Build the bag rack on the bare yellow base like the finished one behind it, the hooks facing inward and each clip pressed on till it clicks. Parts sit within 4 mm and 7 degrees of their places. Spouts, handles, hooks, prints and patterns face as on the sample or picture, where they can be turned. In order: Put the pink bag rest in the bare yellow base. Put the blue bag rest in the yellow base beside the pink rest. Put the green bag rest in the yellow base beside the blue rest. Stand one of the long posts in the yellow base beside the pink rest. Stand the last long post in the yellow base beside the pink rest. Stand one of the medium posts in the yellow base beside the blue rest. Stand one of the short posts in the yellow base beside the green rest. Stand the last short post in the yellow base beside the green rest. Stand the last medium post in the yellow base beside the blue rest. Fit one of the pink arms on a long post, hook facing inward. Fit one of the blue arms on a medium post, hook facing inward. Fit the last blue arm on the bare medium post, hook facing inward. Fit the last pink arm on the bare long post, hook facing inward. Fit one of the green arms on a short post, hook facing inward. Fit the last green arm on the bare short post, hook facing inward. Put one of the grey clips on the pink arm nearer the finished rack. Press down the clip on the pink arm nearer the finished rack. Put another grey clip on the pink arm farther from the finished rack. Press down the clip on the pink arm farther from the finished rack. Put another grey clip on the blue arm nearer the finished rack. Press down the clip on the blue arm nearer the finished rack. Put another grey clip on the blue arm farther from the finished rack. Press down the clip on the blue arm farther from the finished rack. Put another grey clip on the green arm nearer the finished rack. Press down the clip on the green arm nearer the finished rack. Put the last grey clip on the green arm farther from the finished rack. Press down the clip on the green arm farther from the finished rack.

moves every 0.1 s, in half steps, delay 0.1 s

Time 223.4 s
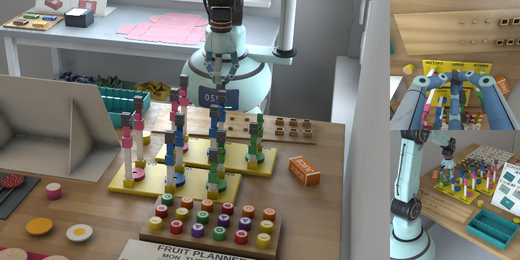C528 R523666646502600497583497444013t500485645i514507646m487506646e524561722

R572462437499454498500
R570474440499464498500
R570490440499474498500t500506497i490495495m512495493
R559524450497484499500
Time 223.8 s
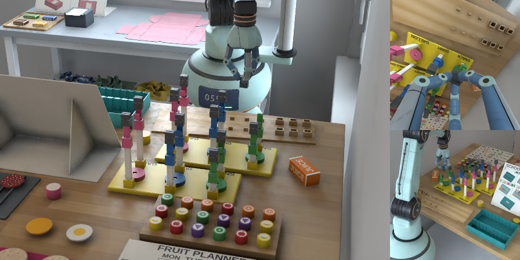C528 R537659634503600498595497470013t500485645i514507646m487506646e527564716

R541552465
R519552483499498498500
R504538494
R500520500
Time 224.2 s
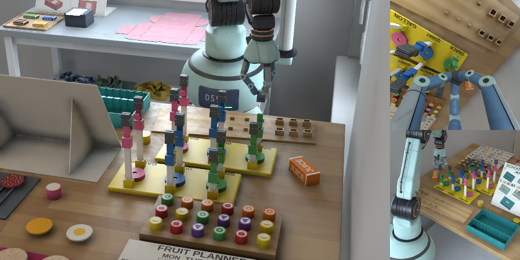C528 R546668626503600498597496477013t500485645i514507646m488506645e531570705

R500508500
hold
hold
R498512501501502502500
